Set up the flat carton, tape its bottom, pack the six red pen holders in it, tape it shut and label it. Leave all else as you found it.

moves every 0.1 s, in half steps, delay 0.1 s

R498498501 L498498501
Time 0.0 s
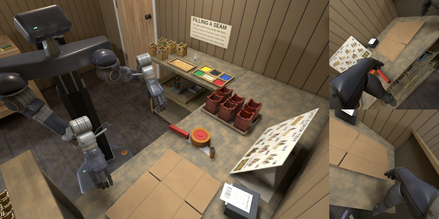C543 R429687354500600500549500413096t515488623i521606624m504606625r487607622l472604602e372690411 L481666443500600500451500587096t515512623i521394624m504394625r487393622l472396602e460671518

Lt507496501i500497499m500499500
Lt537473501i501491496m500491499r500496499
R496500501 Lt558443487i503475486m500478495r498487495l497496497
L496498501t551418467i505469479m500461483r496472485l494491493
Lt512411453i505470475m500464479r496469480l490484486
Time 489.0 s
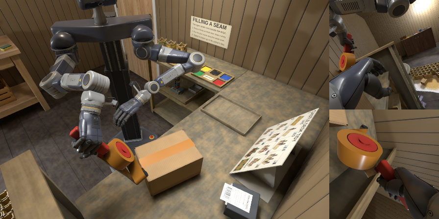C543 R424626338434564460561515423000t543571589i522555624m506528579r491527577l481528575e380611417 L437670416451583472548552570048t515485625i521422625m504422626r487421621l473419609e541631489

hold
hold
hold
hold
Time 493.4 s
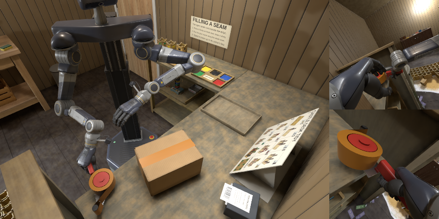C543 R400720373505599485453489412000t543571589i522555624m506528579r491527577l480528575e349677455 L438670416451582472548552570048t515485625i521422625m504422626r487421621l473419609e541631489

R498520501498500497500
R500512503
R498506501
R498502501
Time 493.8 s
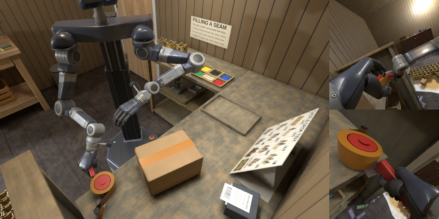C543 R400724373506599485453489412000t543571589i522555624m506528579r491527577l480528575e349678456 L438670416451582472548552570048t515485625i521422625m504422626r487421621l473419609e541631489

hold
R500496503
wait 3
R500496500
R502496499
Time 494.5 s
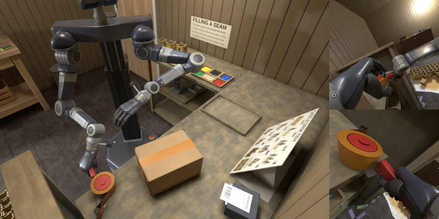C543 R400724373506599485453489412000t543571589i522555624m506528579r491527577l480528575e349678456 L438670416451582472548552570048t515485625i521422625m504422626r487421621l473419609e541631489

hold
hold
hold
R500498503500500500500t499507491i500499500m500500498r500499497l501499497
Rt500500499i500501500m500499500r500499500l500499500
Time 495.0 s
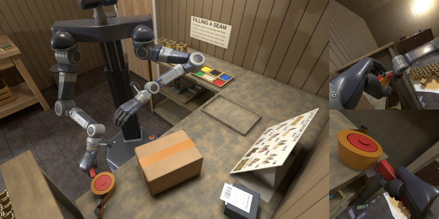C543 R400724373505599485453489412000t543571589i522555624m506528579r491527577l480528575e349678455 L438670416451582472548552570048t515485625i521422625m504422626r487421621l473419609e541631489

Rt500499501i500502500m500501501r500501500l499501500
Ri500503500m500502501r500502501l499501500
Rt501498501i500504500m500503501r499502501l499501500
Rt496492510i500510500m499512515r499512516l496512516
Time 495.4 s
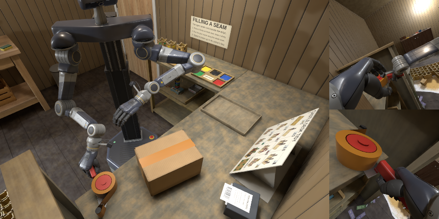C543 R400724373505599484453489412000t543569592i522559624m506529582r491529580l479530578e349678456 L438670416451582472548552570048t515485625i521422625m504422626r487421621l473419609e541631489

Rt486456532i500527501m498544538r497539536l495534532
Rt476429532i499542499m498565539r497556538l491557529
Rt480438522i499541498m499557527r498556525l496557511
Rt487462503i499522498m500530507r500536508l502540495
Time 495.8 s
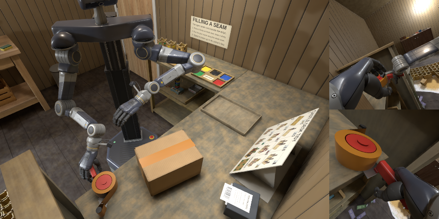C543 R401724373505599485453489412070t524509627i522599625m504588624r487581621l470583611e349678456 L438670416451582472548553570048t515485625i521422625m504422626r487421621l473419609e541631489

Rt492481496i499504500m500516501r500520501l503516494
Rt494489497i500499500m500510500r500510499
Rt495492498m500509500r500508499l501506497
R498496501t498496499r500506499l499506497
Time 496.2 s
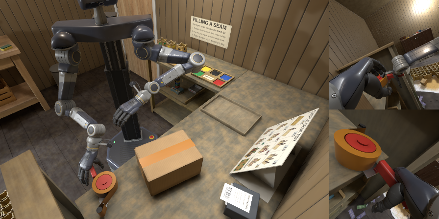C543 R401724373505599485453489412096t516490624i521605624m504604625r487602622l473598606e349678456 L438670416451582472548553570048t515485625i521422625m504422626r487421621l473419609e541631489

R498490501i500500501m500502500l499506497
R498482501i500499501l499505497
R497474502r500501500
R498462504i500501500
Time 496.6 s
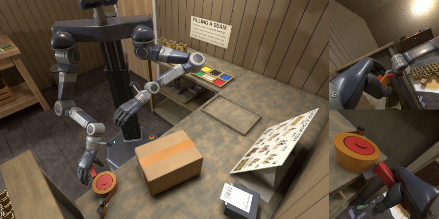C543 R400720373505599485453489412096t515488623i521605624m504606625r487606621l473602603e349677455 L438670416451582472548552570048t515485625i521422625m504422626r487421621l473419609e541631489

R502450506i500501500
R504438509
R506426513e495486479
R509420516e496482473
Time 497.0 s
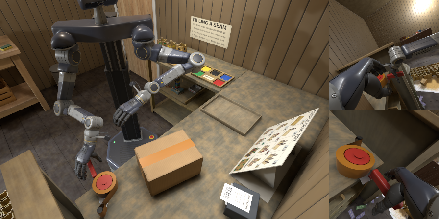C543 R401709374506599485453489412096t515488623i521606624m504606625r487607621l473601604e349677454 L438670416451582472548552570048t515485625i521422625m504422626r487421621l473419609e541631489

R509422516e501482473
R508434514e502484474
R505450511
R502468506
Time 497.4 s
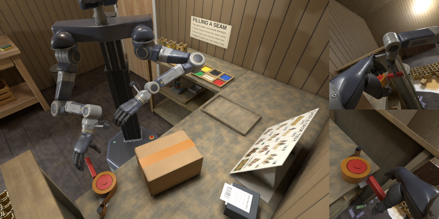C543 R403693377506599485453489412096t515488623i521606624m504606625r487607621l473601604e349672447 L438670416451582472548553570048t515485625i521422625m504422626r487421621l473419609e541631489

R501486504
hold
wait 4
R497502502
hold
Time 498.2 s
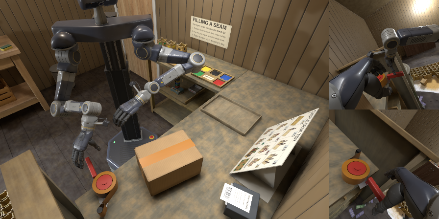C543 R403691378506599485453489412096t515488623i521606624m504606625r487607621l473601604e349672447 L438670416451582472548552570048t515485625i521422625m504422626r487421621l473419609e541631489

hold
hold
R486496508 L498492501t500508500i500492500m500492500r500492500l500492500
R467492516 L498482501t500517500i500483500m500483500r500485500l500486498
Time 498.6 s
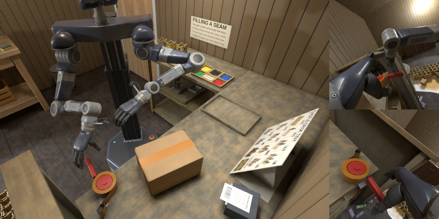C543 R402691378506599485453489412096t515488623i521606624m504606625r487607621l473601604e348672448 L438669416451582472548552570051t515486625i521420625m504420626r487420621l473417609e541631489

R449490521 L498474504t501521500i500476500m500476500r500480500l500481494
R440490525 L498470504t500525496i500475496m500478499r500474497l499480490
R448492524e470512538 L498474501t500523493i500477491m500476493r501480495l499479487
R462494519e477506526 L498480501t497517492i500486492m500484492r501486495
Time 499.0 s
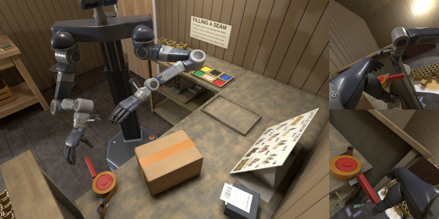C543 R391689383506599484453489412096t515488623i521606624m504606625r487607621l473601604e342676456 L438663416451583472548552570096t515514622i521393623m504392624r487391619l472394601e542625488

R480496509 L498488501t497510494i500494496m500489494r500490495
R492498503500500500500 Li501495496
Lt502502499i500497498
hold
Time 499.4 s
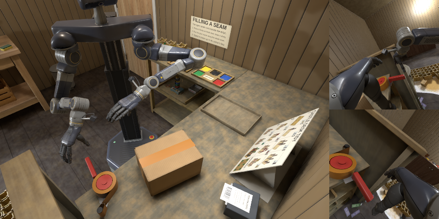C543 R388689384506599485453489412096t515488623i521606624m504606625r487607621l473601604e341676458 L438662416451582472548552570096t513523616i521383618m504382618r487382614l472386595e542624488

hold
hold
L501500502l500499499
hold
hold
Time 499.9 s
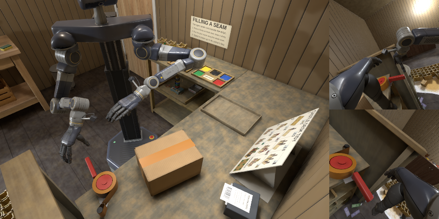C543 R388689384506599485453489412096t515488623i521606624m504606625r487607621l473601604e341676458 L438662416451582472548552570096t515524616i521382617m504381618r487381614l472386595e543624488

hold
L500498500
L501496484498498497500
L505492458493494490500e493508473
L507486434492492486500e486518459
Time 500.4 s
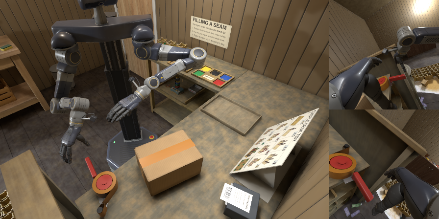C543 R388689384506599485453489412096t515488623i521606624m504606625r487607621l473601604e341676458 L438662413453583470548553570096t515524616i521382617m504381618r487381614l472386595e542624485

L508478417493492483500e477524446
L501470411496494481500e473526436
L493464417500498483500e463528430
L482460432504504485500e455534429
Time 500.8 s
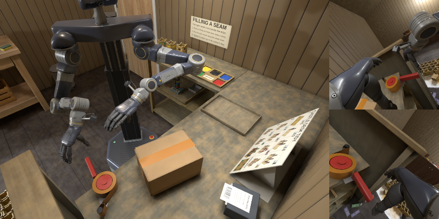C543 R388689384506599485453489412096t515488623i521606624m504606625r487607621l473601604e341676458 L440657394465587466552548571096t515524616i521382617m504381618r487381614l472386595e536629471

L471458452508512490500e451534434
L463460472509518496500e452530441
L465464488509520499500e458524454
L470470499507520500500e462520463
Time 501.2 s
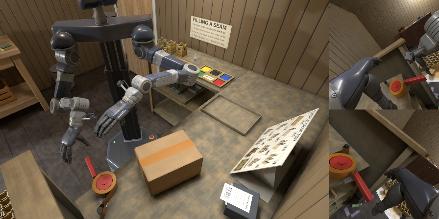C543 R388689384506599485453489412096t515488623i521606624m504606625r487607621l473601604e341676458 L434648385468591475561540568096t515524616i521382617m504381618r487381614l472386595e526635459

L478478503506516501500e473512475
L489490505
hold
L500498503
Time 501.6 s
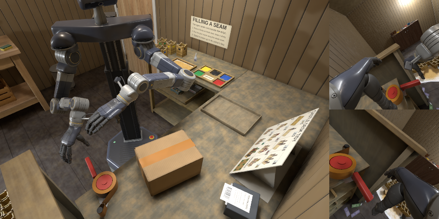C543 R388689384506599485453489412096t515488623i521606624m504606625r487607621l473601604e341676458 L430645385466592482568538563096t515524616i521382617m504381618r487381614l472386595e523636455

hold
hold
R492498503 L496510491500502500500
R483498507 L493522480500504497500
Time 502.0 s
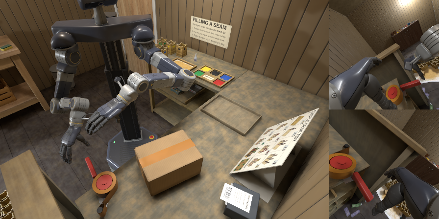C543 R387689384506599485453489412096t515488623i521606624m504606625r487607621l473601604e341676458 L430646384465592482568538563096t515524616i521382617m504381618r487381614l472386595e522637455

R471500511 L489538466501506492500
R463500514 L485550454500506490500
R454500515 L481560445502506489500
R453500516 L480564441502508489500
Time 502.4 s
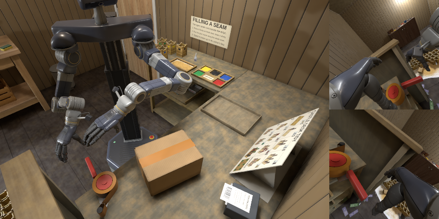C543 R380689386506599485453489412096t515488623i521606624m504606625r487607621l473601604e338679466 L427656374471594485573532560096t515524616i521382617m504381618r487381614l472386595e515638449

R453498516e488508538 L480564441501508487500e449500462
R453498516e488506538 L483562441499508488500e445496463
R454500515e492508537 L483558444499508488500
R460500516 L484554450500506490500
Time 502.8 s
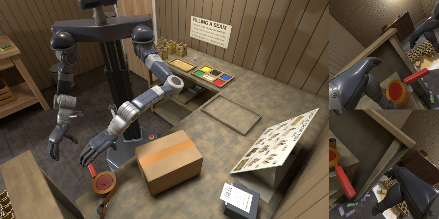C543 R369689389506599484453489412096t515488623i521606624m504606625r487607621l473601604e336681475 L423671361479597488580524555096t515524616i521382617m504381618r487381614l472386595e503638441

R469498512 L488540462500504493500
R479498508 L493526476499504496500
L498512490
R498500504 L502502499
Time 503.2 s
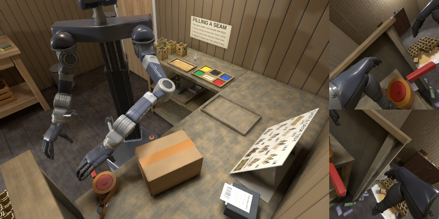C543 R364689390506599485453489412096t515488623i521606624m504606625r487607621l473601604e336682479 L421677355482598489582521553096t515524616i521382617m504381618r487381614l472386595e495638437

hold
hold
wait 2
L501498502
hold
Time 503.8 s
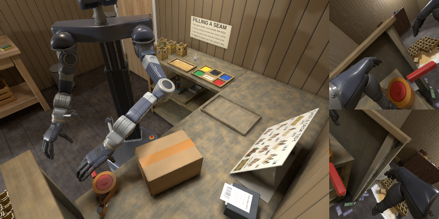C543 R364689390506599485453489412096t515488623i521606624m504606625r487607621l473601604e337682479 L422677354482598489582521553096t515524616i521382617m504381618r487381614l472386595e495638437

hold
L502516503
L503536500
L504556499500502500500
R501498502 L504570499
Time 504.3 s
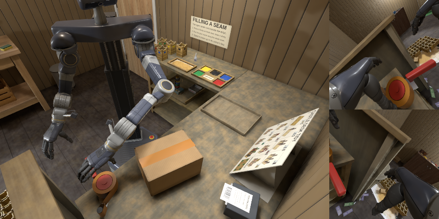C543 R364689390506599485453489412096t515488623i521606624m504606625r487607621l473601604e337682479 L422683354482598489582521553096t515524616i521382617m504381618r487381614l472386595e493642438

L503574500500502500500e478524503
L501566502
L501552502
L501542502
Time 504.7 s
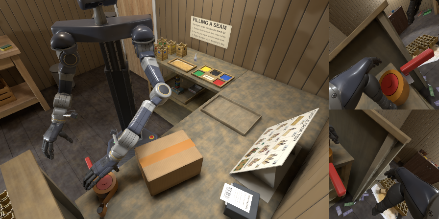C543 R364689390506599485453489412096t515488623i521606624m504606625r487607621l473601604e337682479 L423698354482598489583521552096t515524616i521382617m504381618r487381614l472386595e489647439

L501534502
L500528503
L502522503
L502514503
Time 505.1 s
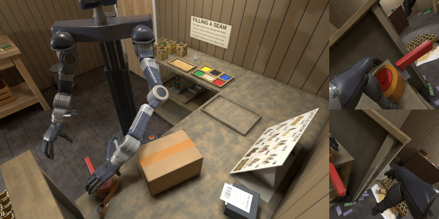C543 R364689390506599485453489412096t515488623i521606624m504606625r487607621l473601604e337682479 L423706354482598489583521552096t515524616i521382617m504381618r487381614l472386595e486650440

L500506503
hold
hold
hold
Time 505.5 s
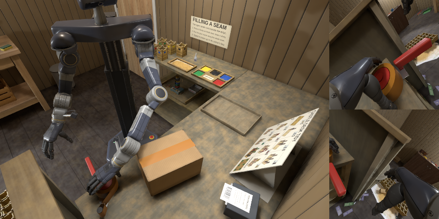C543 R364689390506599485453489412096t515488623i521606624m504606625r487607621l473601604e337682479 L422708354482598489583521552096t515524616i521382617m504381618r487381614l472386595e486650440

Lt500495503i500508504m500506503r500504503l500505504
hold
Li500507504m500505504r500505503l500505504
Lt500497501i500504503m500504503r500505503l500508505
Li500504503m500505503r500505503
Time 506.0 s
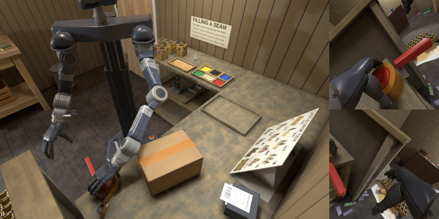C543 R364689390506599485453489412096t515488623i521606624m504606625r487607621l473601604e337682479 L422707354482598489583521552096t515519619i521389622m504387622r487387618l472393600e486650440

Lt500499501i501500500m500506503r500504503
Lt500496502i500500499m500506502r500505503l500501501
Lt500496503i500500499m500505501r500505502
Lt500494503i500500499m500505500r500506501
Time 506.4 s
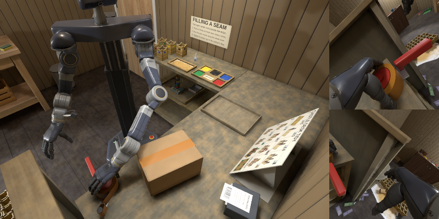C543 R364689390506599485453489412096t515488623i521606624m504606625r487607621l473601604e337682479 L422707354482598489583521552096t515516621i521389622m504394625r488393621l472397603e486650440

Lt500495501i500508503m500501500r500506500l500502501
Lt501481504i500514505m500504501
Lt501469505i499520506m500508502r500504501
Lt501468504i499520505m500509501r500505501
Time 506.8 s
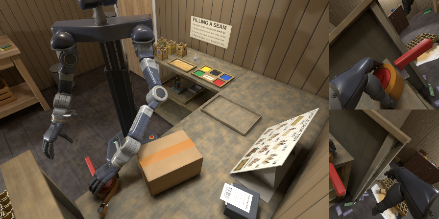C543 R364689390506599485453489412096t515488623i521606624m504606625r487607621l473601604e337682479 L423707354482598489583522552096t515514622i521392623m504395625r487397621l472399604e486650440

Lt500469504i499520505m500510501l500501500
L500502503i499520505r501505501
hold
hold
hold
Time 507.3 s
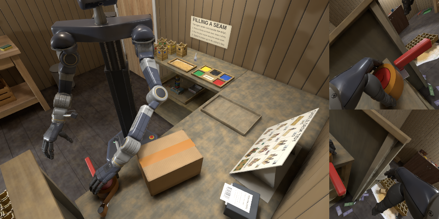C543 R364689390506599485453489412096t515488623i521606624m504606625r487607621l473601604e337682479 L423707354482598489583522552096t516511623i521391623m504394625r487397622l472400604e486650440

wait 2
Lt498472503r501506501
hold
L500500503
L500496503t497473502i499523506m501513501r502508502
L500488503
L500478503
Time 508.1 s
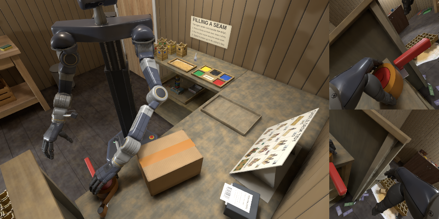C543 R364689390506599485453489412096t515488623i521606624m504606625r487607621l473601604e337682479 L423707354482598489583521552096t516510623i521390623m504393625r487396622l472400604e486650440

L500462503
L500446503
L500428503t496475502m501514501r502508502
L501412504e524460486
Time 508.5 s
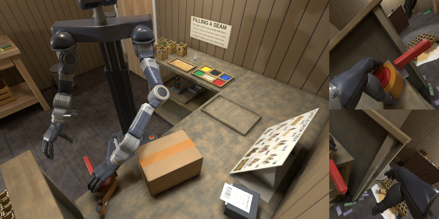C543 R364689390506599485453489412096t515488623i521606624m504606625r487607621l473601604e337682479 L423699354482598489583521552096t516510623i522390623m504393625r487395622l472400604e490647439

L500402503
L501402502
L502414503
L502436503
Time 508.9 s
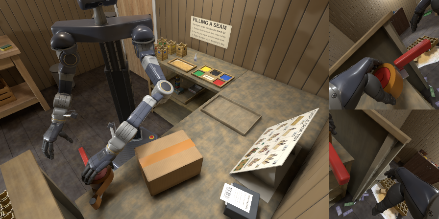C543 R364689390506599485453489412096t515488623i521606624m504606625r487607621l473601604e337682479 L423679353482598489583521552096t515510623i522390623m504393625r487395622l472400604e494638437

L500460503
L500480503500502500500
hold
Lt497476502i497524506
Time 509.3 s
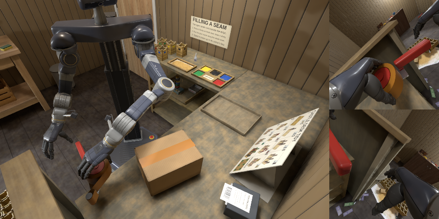C543 R364689390506599485453489412096t515488623i521606624m504606625r487607621l473601604e337682479 L423672354482598489583521551096t515510623i522390623m504393625r487395622l472400604e494636436

hold
L507490507
L516476513500498500500e519488503
L533458519500496500500e536482509
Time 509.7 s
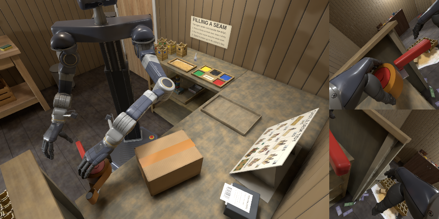C543 R364689390506599485453489412096t515488623i521606624m504606625r487607621l473601604e337682479 L424670354483598489583520552096t515510623i522390623m504393625r487395622l472400604e497635437

L548442527498496501500e550482516
L567442536500494500500e561490528
L581454546500494500500e571492538
L590468549501494502500
